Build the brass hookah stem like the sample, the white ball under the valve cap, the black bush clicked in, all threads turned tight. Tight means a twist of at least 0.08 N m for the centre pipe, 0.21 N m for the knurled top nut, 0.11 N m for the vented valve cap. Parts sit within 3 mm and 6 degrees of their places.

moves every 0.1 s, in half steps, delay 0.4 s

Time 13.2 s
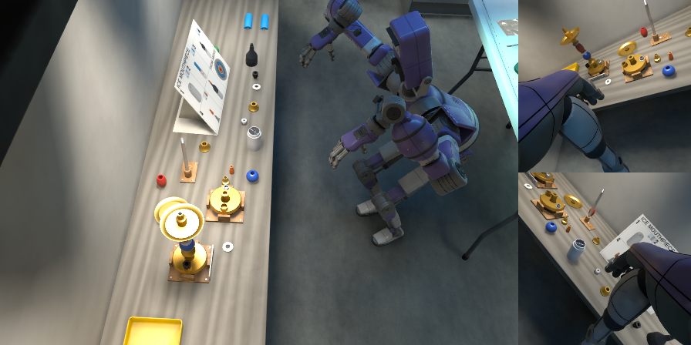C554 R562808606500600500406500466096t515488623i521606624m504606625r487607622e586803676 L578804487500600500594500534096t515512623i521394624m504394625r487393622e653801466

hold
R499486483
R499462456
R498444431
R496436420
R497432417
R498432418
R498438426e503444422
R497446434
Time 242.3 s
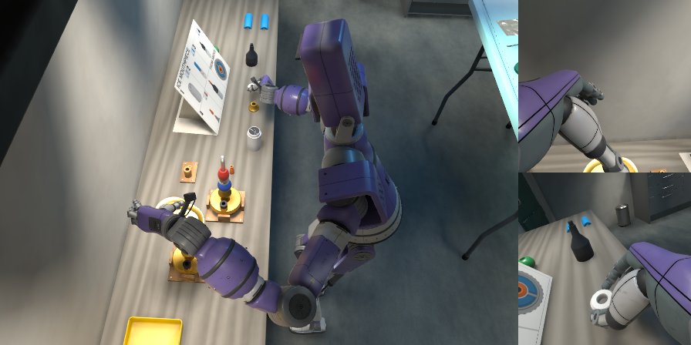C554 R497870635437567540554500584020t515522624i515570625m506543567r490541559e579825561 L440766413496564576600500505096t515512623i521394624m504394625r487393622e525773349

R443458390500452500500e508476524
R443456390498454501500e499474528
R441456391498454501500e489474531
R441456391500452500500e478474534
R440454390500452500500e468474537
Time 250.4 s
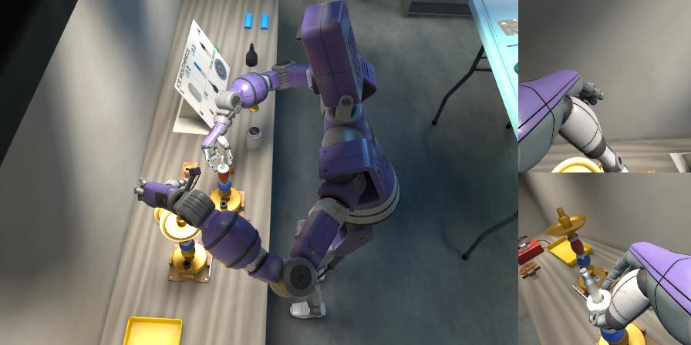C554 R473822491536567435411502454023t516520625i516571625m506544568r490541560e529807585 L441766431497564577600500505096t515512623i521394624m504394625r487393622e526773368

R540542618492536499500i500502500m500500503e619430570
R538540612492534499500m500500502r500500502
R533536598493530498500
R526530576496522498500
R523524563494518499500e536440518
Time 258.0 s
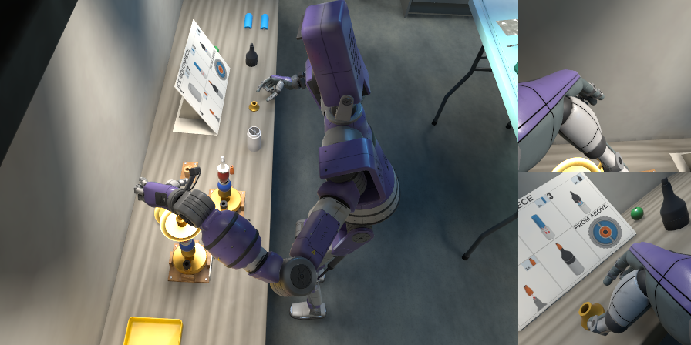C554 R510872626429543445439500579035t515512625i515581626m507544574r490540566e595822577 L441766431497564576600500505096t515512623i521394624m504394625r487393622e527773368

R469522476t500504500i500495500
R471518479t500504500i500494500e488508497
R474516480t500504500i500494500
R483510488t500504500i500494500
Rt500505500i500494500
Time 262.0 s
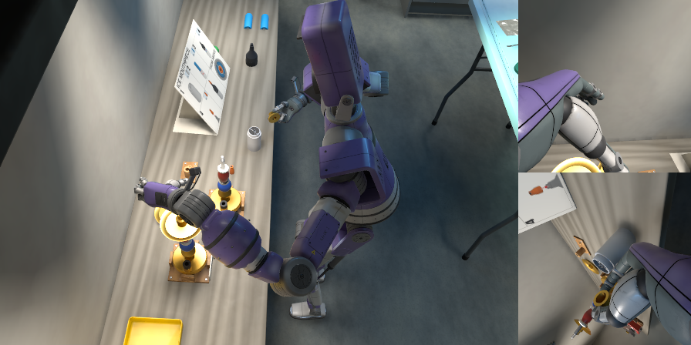C554 R519845569444451433459587471014t514526624i515564625m507545562r490543556e613809577 L441766431497564576600500505096t515512623i521394624m504394625r487393622e527773368

R453454387461466456500e441522525
R446450385465468454500e428526525
R442446388466472453500
R440442392466474453500
R439440401467478454500e415544492
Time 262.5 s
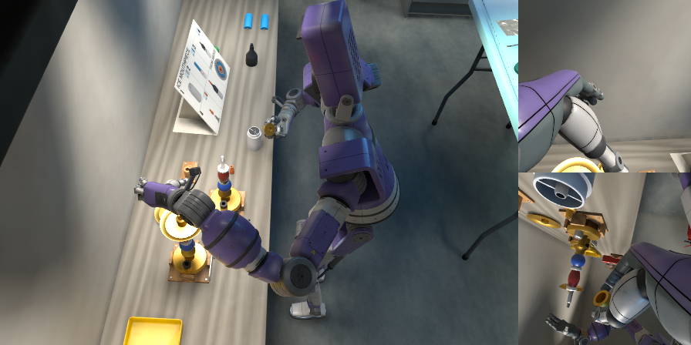C554 R512834538445444438506571430014t514526624i515564625m507545562r490543556e606807584 L441766431497564576600500505096t515512623i521394624m504394625r487393622e527773368

R437434405467480454500e415552475
R435428409466482456500
R439430421468486459500
R451440439474490467500
R464456460482494476500
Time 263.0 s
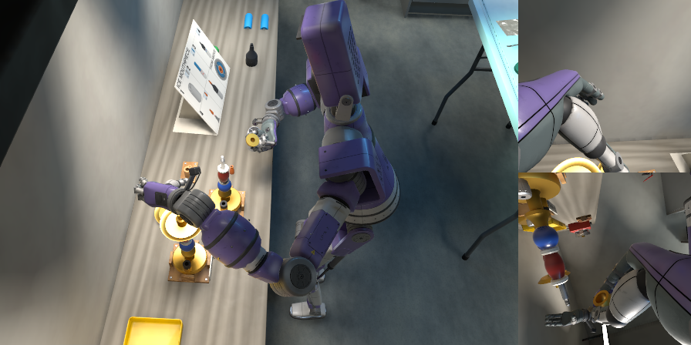C554 R497819511437450441546536419014t515526624i515564625m507545562r490543556e586816587 L441766432497564576600500505096t515512623i521394624m504394625r487393622e527773368

R479474479489496489500
hold
hold
hold
Rt503520494
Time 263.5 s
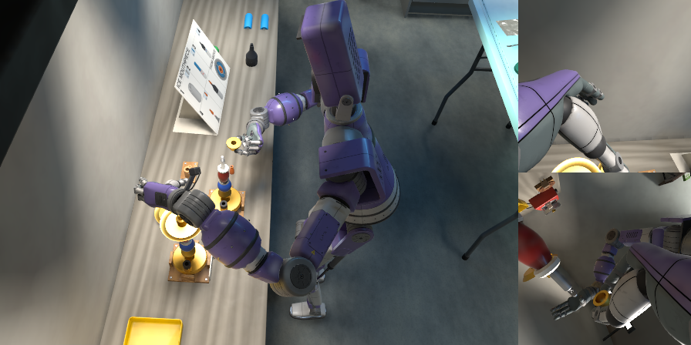C554 R485805495429457445561501420014t515526624i515564625m507545562r490543556e568825581 L441766431497564576600500505096t515512623i521394624m504394625r487393622e527773368

hold
hold
R498500501
hold
hold
hold
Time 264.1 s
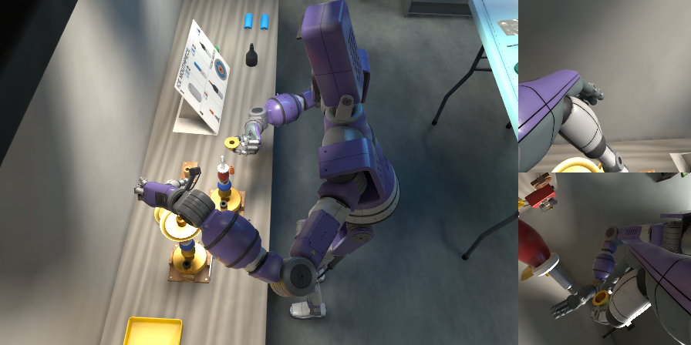C554 R485805494429456445561500421014t516526624i515564625m507545562r490543556e567825580 L441766431497564576600500505096t515512623i521394624m504394625r487393622e527773368

R482500483502500499500
R467500467503500500500
R461504462
R468508469503500500500
R481516482
R492524493t500520494
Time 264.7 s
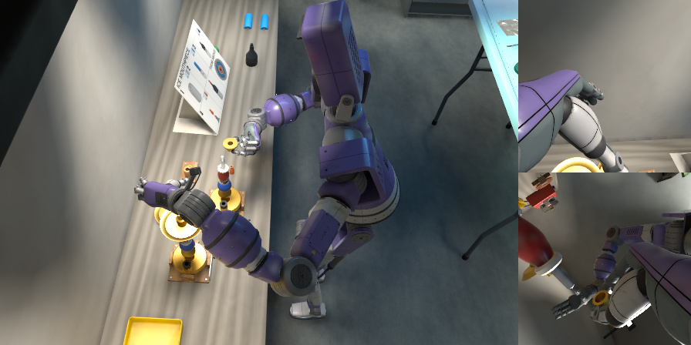C554 R482805492429457445561501421014t516526624i515563625m507545562r490543556e565826579 L441766431497564576600500505096t515512623i521394624m504394625r487393622e527773368

R500528500
R500530500
R500534500
R500538500
R501546502
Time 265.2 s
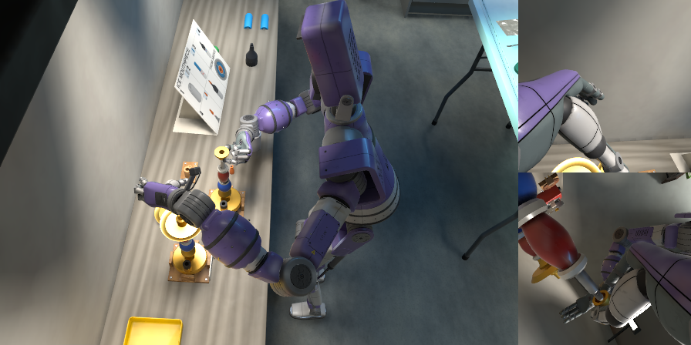C554 R477809487429457444561502421014t516526624i515563625m507545562r490543556e558829574 L441766431497564576600500505096t515512623i521394624m504394625r487393622e527773368

R500550500
R500536500
hold
hold
hold
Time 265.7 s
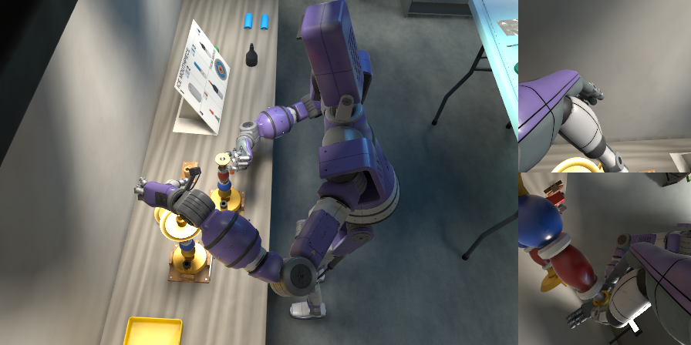C554 R477819487429457444561502421014t515526624i515563625m507545562r490543556e560831571 L441766431497564576600500505096t515512623i521394624m504394625r487393622e527773368

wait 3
R499498498
hold
hold
R502500499
Rt500515496i502486496
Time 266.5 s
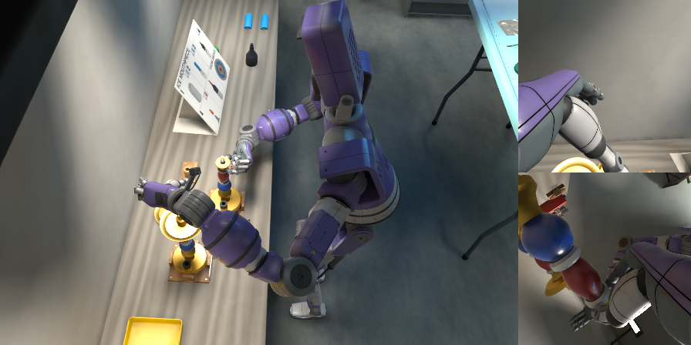C554 R477822487429457444561502421014t515526624i515563625m507545562r490543556e561832569 L441766431497564576600500505096t515512623i521394624m504394625r487393622e527773368

Rt500505499i501495499
R500500500t500499500i500501500
Rt500499500i500501500
R504500502t500499500i500502500
R525500519t500498500i500502500
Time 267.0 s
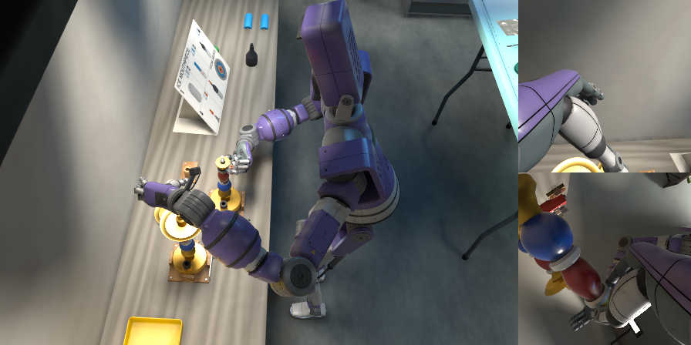C554 R477822487429457444561502421014t515526624i515563625m507545562r490543556e560832569 L441766431497564576600500505096t515512623i521394624m504394625r487393622e527773368

R545500536504500502500t500495500i500507500m500500502r500499502
R545504546523502510500t500491500i500511500m500498506r500499505
R532506548542506518500t500494500m500498507r500499505
R513508546556506527500t500497500m499498508r500499506
R498508540563504532500m499500506r500499505
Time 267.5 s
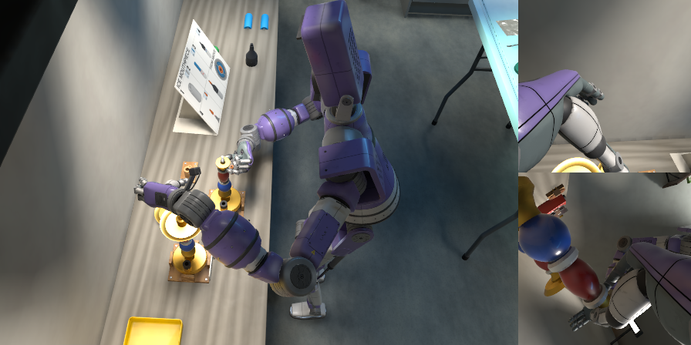C554 R479822488429457444561502421018t515523625i515566626m507545562r490543556e562831571 L441766431497564577600500505096t515512623i521394624m504394625r487393622e527773368

R487506535565502536500t500501500r500499505
R481506535562502538500m500501502
R476504534560500542500
R472504532560498542500m500500501
R466504528560494545500
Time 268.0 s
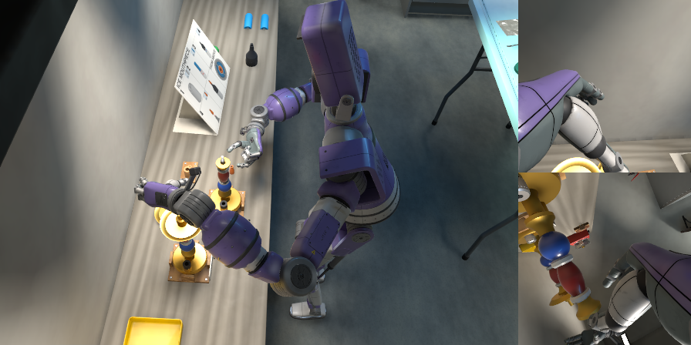C554 R485824499433468433554542427029t515516625i515577626m506543572r490541563e567817589 L441766431497564577600500505096t515512623i521394624m504394625r487393622e527773368

R464504528557492547500
R461502528553492550500
R459504529552490551500
R458504527550488552500
R457502526549486553500
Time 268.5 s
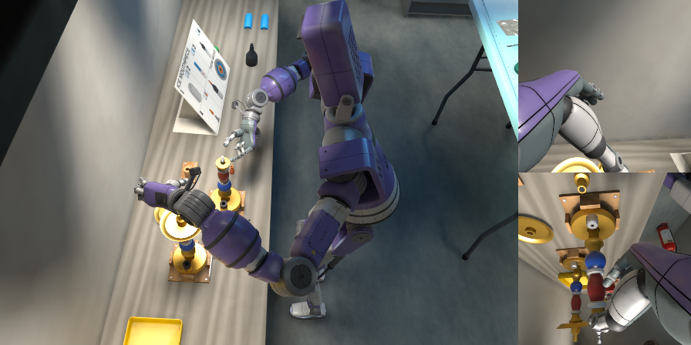C554 R479826507443485419529589463029t515517625i515577626m506544574r490540566e558801600 L441766431497564576600500505096t515512623i521394624m504394625r487393622e527773368

R457502526547484555500
R457502526546482556500
R457502526544480557500
R456504524541478557500
R457504523538474556500
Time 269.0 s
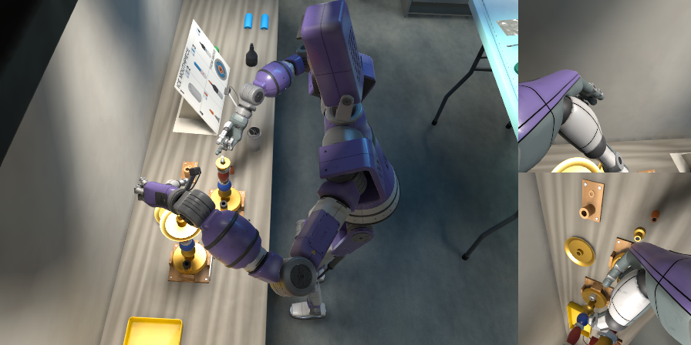C554 R469827514455500410485599508029t515517625i515577626m506543574r490540566e553798600 L441766431497564576600500505096t515512623i521394624m504394625r487393622e527773368

R457502523537472558500
R458502525532472558500
R459502522530472558500e474476505
R466502518524476547500e469468506
R474502515520480535500e476480501
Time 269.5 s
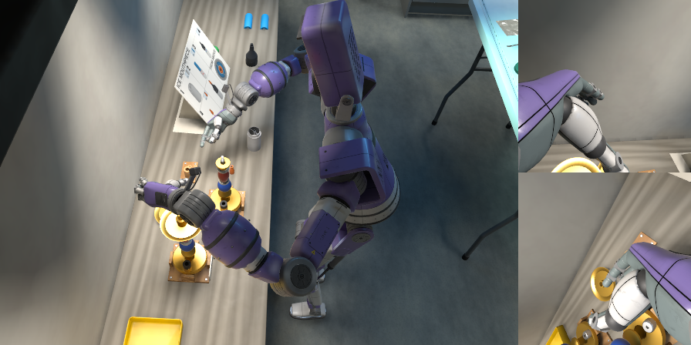C554 R458828520470516406436569533029t515517625i515577626m506543574r490540566e550799600 L441766431497564576600500505096t515512623i521394624m504394625r487393622e527773368

R478502514518484529500e491508492
R480502510515484529500e503542480
R480502510512482529500e510566467
R480502513513480530500e508572461
R486500511510486523500
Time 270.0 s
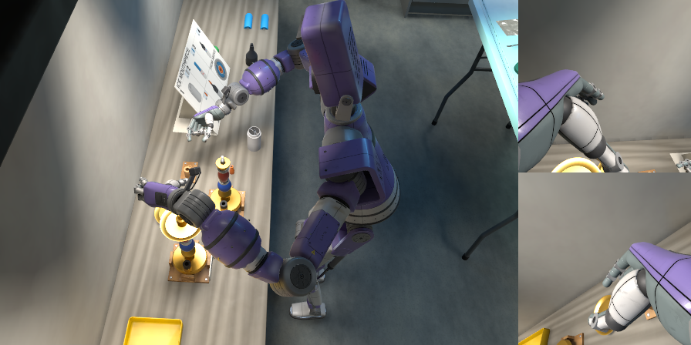C554 R450829524482527406407527526029t515517625i515577626m506543574r490540566e544793600 L441766431496564576600500505096t515512623i521394624m504394625r487393622e527773368

R495502504
hold
hold
L500502500
R500514500e504520495 L497516500500500497500e494518502
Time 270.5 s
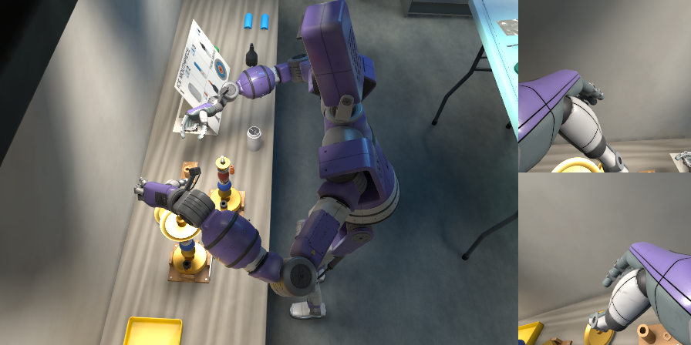C554 R445830528488534407401502514029t515517625i515577626m506543574r490540566e545807593 L441766431497564576600500505096t515512623i521394624m504394625r487393622e527773368

R502536499500500497500e506552488 L494536499e484546505
R503558498499500496500e509576485 L494556502500500497500e478572504
R502558499e509584485 L498556501e481578502
R500552500e507582487 L501552502500500500500e486576501
R498542501e504574489 L504544499e486568501
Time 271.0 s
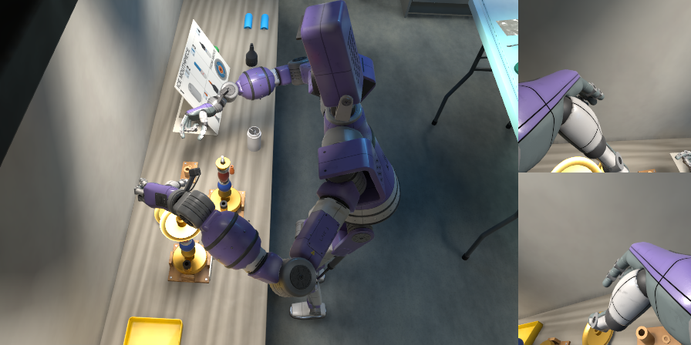C554 R445832528488535407401501513029t515517625i515577626m506543574r490540566e545808592 L441768431497564576600499505096t515512623i521394624m504394625r487393622e526774368

R497534500500500503500e504566492 L503534500500500503500e486564501
R497526500e501560494 L503524500e482558503
R497510500500500503500e499548496 L504508499e481544505
R500498500500500503500e501528494 L504498499501500502500e488524504
R500494500
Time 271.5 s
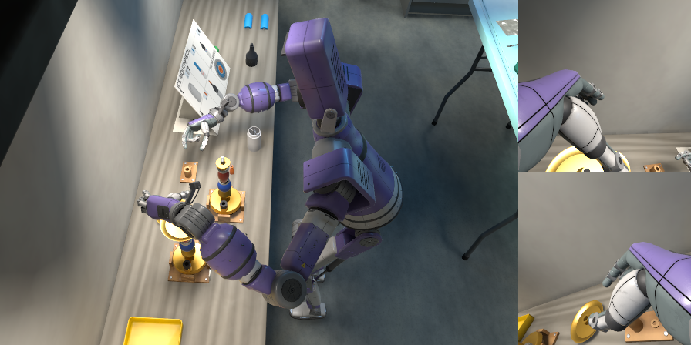C554 R445846527488535407401502513029t515517625i515577626m506543574r490540566e547828589 L441782431498565576600498505096t515512623i521394624m504394625r487393622e522793368

hold
hold
hold
Rt500499500i500501500m500500501
Rt500493501i501508501m500501512
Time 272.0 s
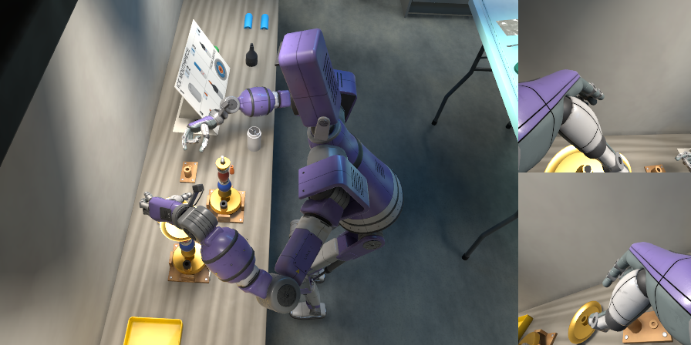C554 R445847528487534407401500513029t515517625i515577626m506543574r490540566e547838588 L441783431496564577600500505096t515512623i521394624m504394625r487393622e519802369

Rt500483501i504519501m499512533
Rt500476499i505524499m499541547
Rt500478497i506520497m500555537
Ri505511497m501548519
Rm501530504
Rm501513500
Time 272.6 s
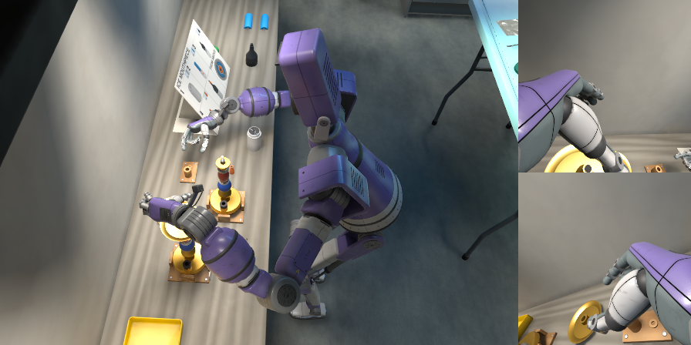C554 R445848527488534407401500513040t515510626i516586627m506544587r490540566e547838588 L441784431496564577600500505096t515512623i521394624m504394625r487393622e519802369

Rt500499500
hold
hold
hold
hold
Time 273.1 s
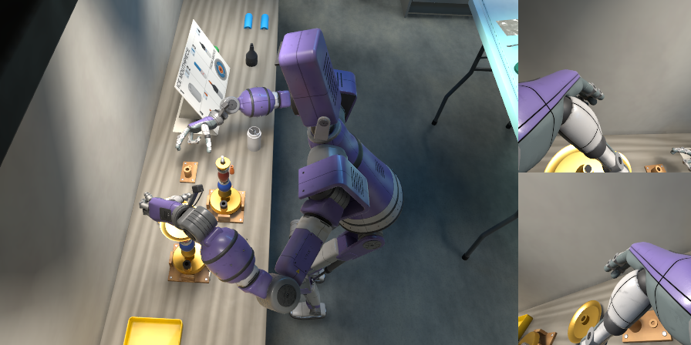C554 R445848527488534407401500513096t515488623i523606624m506605626r490540566e547838588 L441784431496564577600500505096t515512623i521394624m504394625r487393622e519802369

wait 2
R490506480514490499500t500510501i500489501m500494500
R481514459529478498500t500516501i500484501m500489500
R471520439543466500500t500516501i501485501m500488500
R468526426551460501500t500513500i501487500m500488500
R465526416558456506500t500507500i500493500m500488500
R465528416557456509500t500507500i500494500m500488500
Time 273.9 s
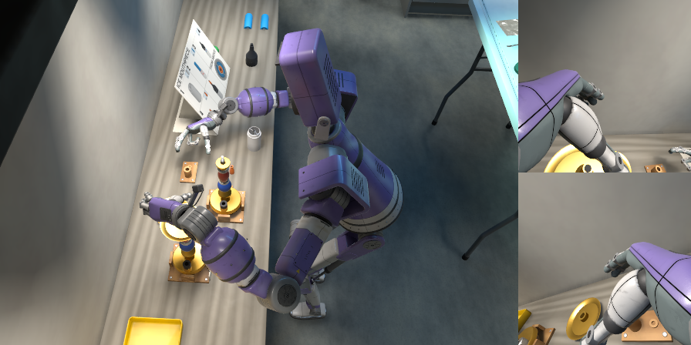C554 R444849525492540409400500509094t515493624i523600625m506604625r490540566e545838587 L441784431496564577600500505096t515512623i521394624m504394625r487393622e519802369

R466528413557454514500t500505500i500498500m500499500 L500500500
R470530415555456518500t500511500i500495500m500499500r500500498
R471530414554456524500t500501500i500499500m500499500r500499500
R471532414552456528500t500506500i500496500m500493500r500500499
R472530415547456532500t500496500i500501500m500496500r500500501
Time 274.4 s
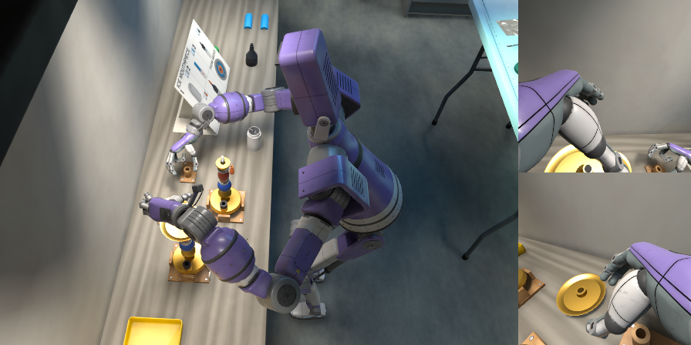C554 R437857506518577438404500472059t515510624i524584625m506584625r490540566e520833578 L441784431496564577600500505096t515512623i521394624m504394625r487393622e519802369

R477530421542460531500
R482524438532468528500
R487518454523476523500
R493510478510486513500
R498504491
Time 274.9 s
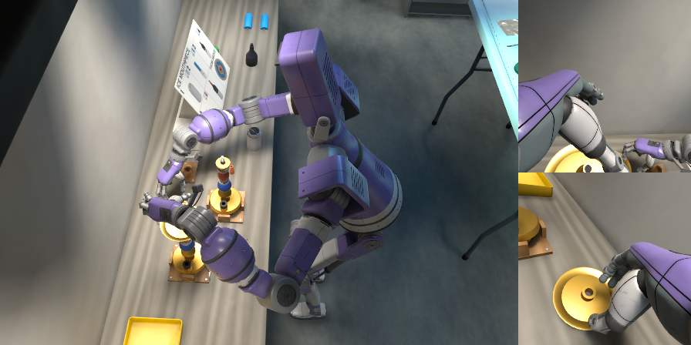C554 R429866486512598486422500437051t515515624i524581625m506581625r490540565e500827558 L441784431496564577600500505096t515512623i521394624m504394625r487393622e519802369

R500502500500500500500
hold
R500504500t500503500i500497500m500497500
R502518499t500505500i500495500m500495500
R502534499m500495500
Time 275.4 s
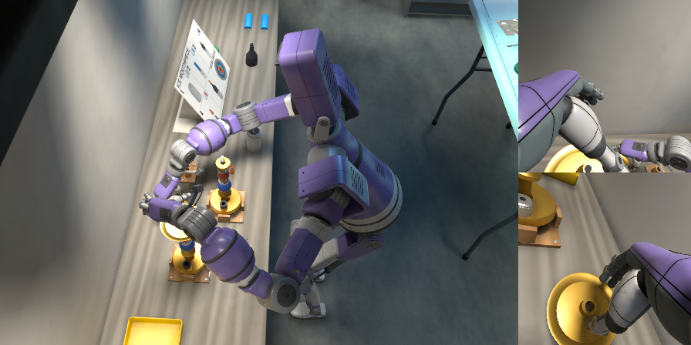C554 R426869479500600500433500426055t515512624i524582625m506581625r490540566e495825549 L441784431496564577600500505096t515512623i521394624m504394625r487393622e519802369

R502540499500502500500t500504500i500495500m500495500
R500534500t500504500i500496500m500495500
R500532500t500504500i500496500m500495500
R500528500t500504500i500496500m500495500
R500518500t500504500i500496500m500495500
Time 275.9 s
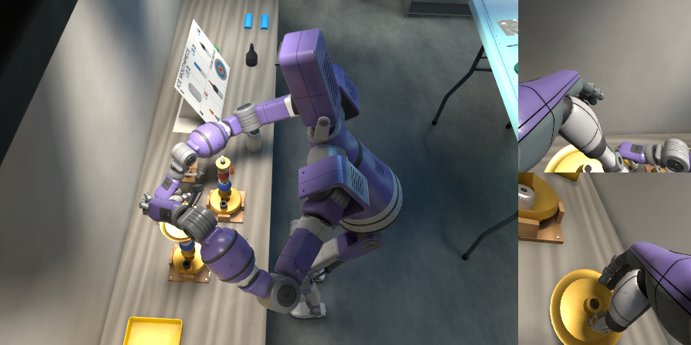C554 R427874479500600500433500426046t515516624i524577625m506577625r490540566e496827548 L441784431496564577600500505096t515512623i521394624m504394625r487393622e519802369

Rt500504500i500496500m500495500
Rt500504500i500496500m500495500
R500500500t500504500i500496500m500495500
Rt500504500i500496500m500495500
R500500500500498500500t500504500i500496500m500499500
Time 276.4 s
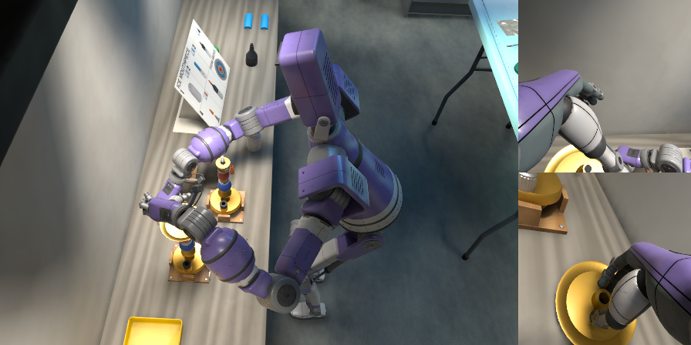C554 R427880479500600500432500427033t515522624i524571625m506569625r490540566e497829546 L441784431496564577600500505096t515512623i521394624m504394625r487393622e519802369

Rt500502500i500496500m500501500
R500502500500500500500t500499500i500496501
Ri500496500
Rt500506499i500499499m500497499
Rt501514497i499496498m500493498r500500498
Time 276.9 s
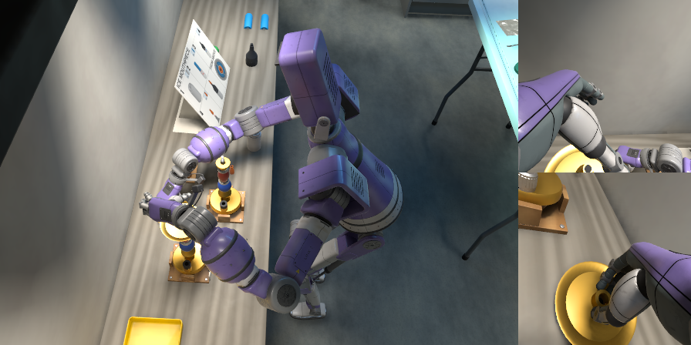C554 R427880479500600500433500426024t515526625i524565625m506565626r490540566e497829546 L441784431496564577600500505096t515512623i521394624m504394625r487393622e519802369

Rt501521494i498493497m500490496r500500497
Rt502521494i498491497
Rt501520494i499490497m499490496r500500497
Rr500500497
hold
R500496503r500500497
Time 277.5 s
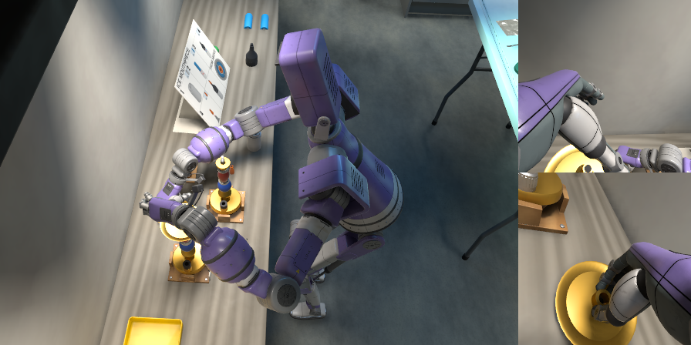C554 R427881479500600500432500426020t515528624i523563625m506564625r490540564e497829546 L441784431496564577600500505096t515512623i521394624m504394625r487393622e519802369

R501476504
R500452510500504500500r500501497
R506434534498510501500e500480546
R513430563500516500500
R517426588500522500500t502519494m500490496r500501499
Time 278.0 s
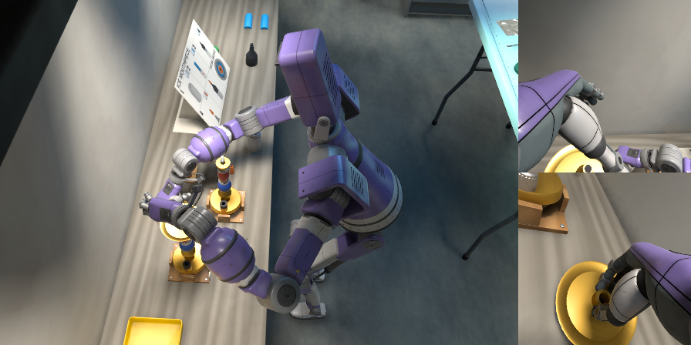C554 R427880479500600500432501426020t515529624i524562625m506564625r490540560e497829546 L441784431496564577600500505096t515512623i521394624m504394625r487393622e519802369

R519422597500524500500
R520416601500526500500
R521416600499526498500r500501499
R520418601499526498500
R520418601502526499500
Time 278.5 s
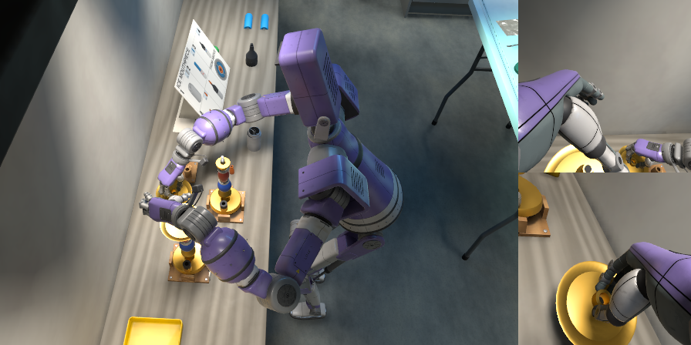C554 R429863493499600500423500436020t515529624i524562625m506564625r490542557e499825559 L441784431496564577600500505096t515512623i521394624m504394625r487393622e519802369

R519416604502526499500e528454566
R521416603500526497500e530450562
R521416603499526498500
R521414603500526500500
R520418601502526499500
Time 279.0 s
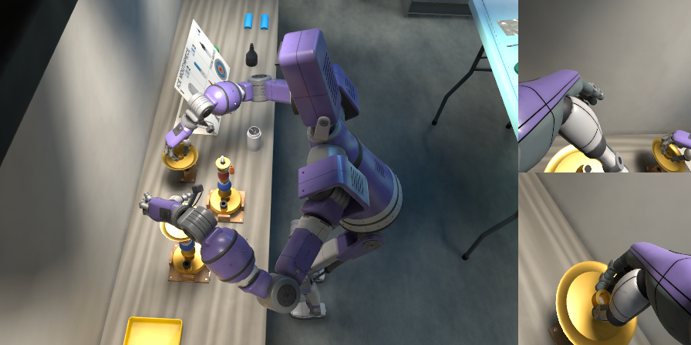C554 R434842518499600500411500455020t515529624i524562625m506564625r490543556e506818578 L441784431496564577600500505096t515512623i521394624m504394625r487393622e519802369

R518416602502526499500
R519416604500526500500
R520418601500526500500
R521418600500526500500
R521416600502526499500
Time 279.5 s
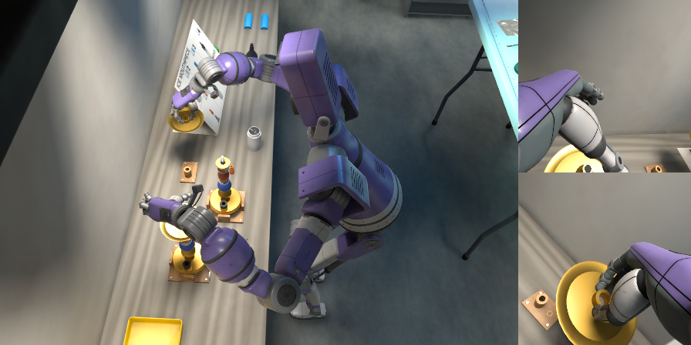C554 R439821545500600500403500477020t515529624i524562625m506564625r490543556e514806592 L441784431496564577600500505096t515512623i521394624m504394625r487393622e519802369

R520416601502526499500
R519420597500526500500t503520494
R517434581500522500500
R512452559502516499500
R506474531502508499500
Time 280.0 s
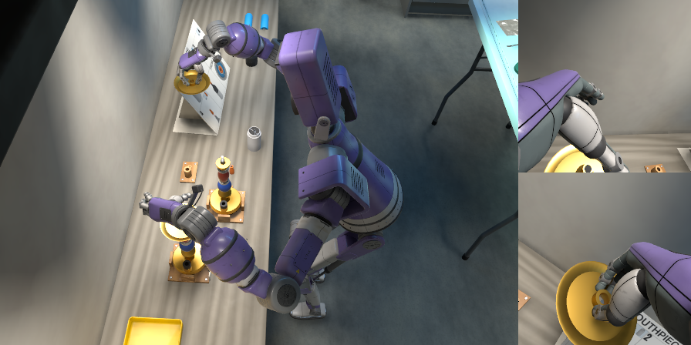C554 R444799571500600500400500499020t515529624i524562625m506564625r490543556e522795600 L441784431496564577600500505096t515512623i521394624m504394625r487393622e519802369

hold
hold
hold
hold
hold
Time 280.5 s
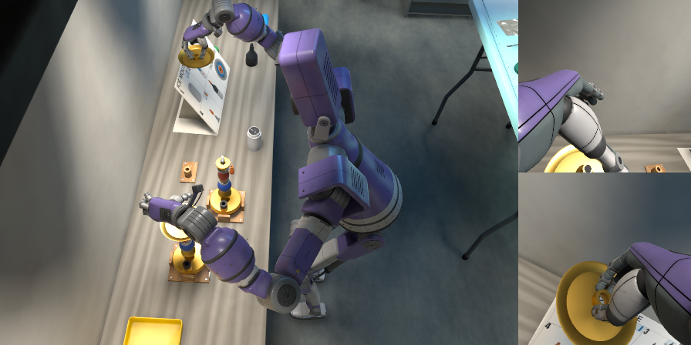C554 R448787586500600500401500514020t515529624i524562625m506564625r490543556e524788602 L441784431496564577600500505096t515512623i521394624m504394625r487393622e519802369

R499502498
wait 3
B500501500
B498504500
B496508500
B494513500
B493518500
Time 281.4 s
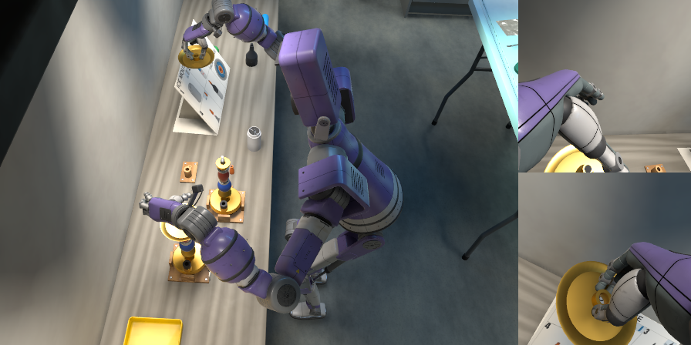C554 R447787586500600500401500514020t515529624i524562625m506564625r490543556e524788602 L441784431496564577600500505096t515512623i521394624m504394625r487393622e519802369

B491523499
B490527499
B489529500
B487532500
B486534499
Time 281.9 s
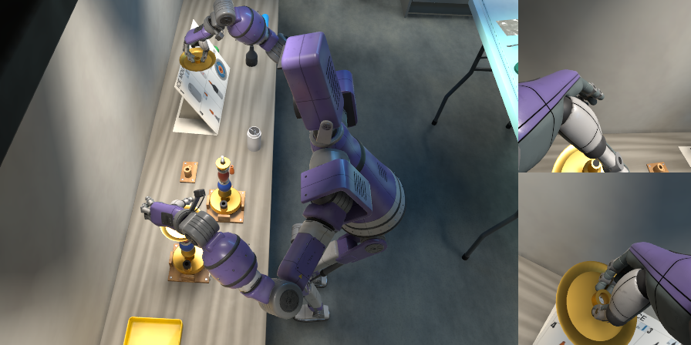C554 R449787581500600500401500514020t515529624i524562625m506564625r490543556e525788597 L443784427496564577600500505096t515512623i521394624m504394625r487393622e521802364

B485537499
B484539499
B484540500
Ri498492498m500489496 B484540500
B484540500
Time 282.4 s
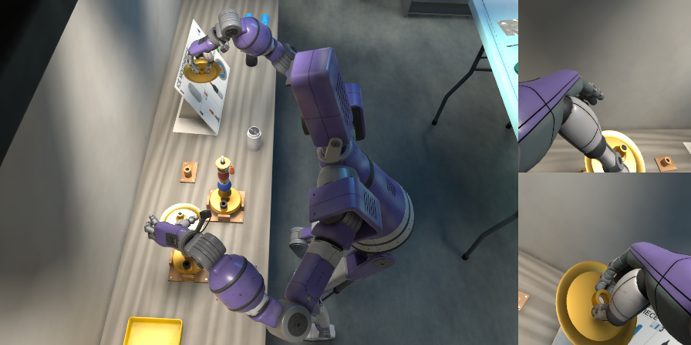C554 R455787566500600500401500514020t515529624i524562625m506564625r490543556e531788581 L448784411497564577600500505096t515512623i521394624m504394625r487393622e526802349

B484540499
R502498499 B485538499
B486536499
B486535499
B487531500
